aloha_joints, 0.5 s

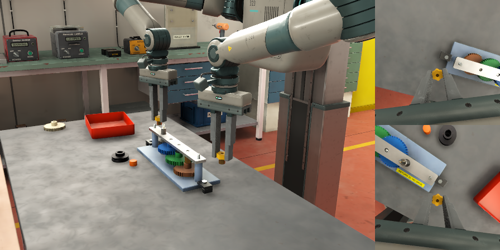R joints 103 30 -125 129 -100 60 -106, 441 -135 896, 0 0 -100, 41 -91 0, 27. L joints 95 53 -115 133 77 -73 106, 435 255 902, 0 0 -100, 42 -91 0, 27. Torso joints 745. Base. Camera 958 1064 1286, -44 -84 -30, -89 46 0
[1.653, 0.929, -2.009, 2.326, 1.339, -1.268, 1.858, 0.21, 1.793, 0.519, -2.190, 2.258, -1.750, 1.056, -1.843, 0.21, 0.745, 0.000, 0.000, 0.000]

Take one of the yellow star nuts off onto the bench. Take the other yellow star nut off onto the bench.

[1.605, 1.013, -2.099, 2.348, 1.210, -1.210, 1.408, 0.00, 1.678, 0.620, -2.199, 2.315, -1.913, 1.101, -1.401, 0.00, 0.746, 0.000, 0.000, 0.000]
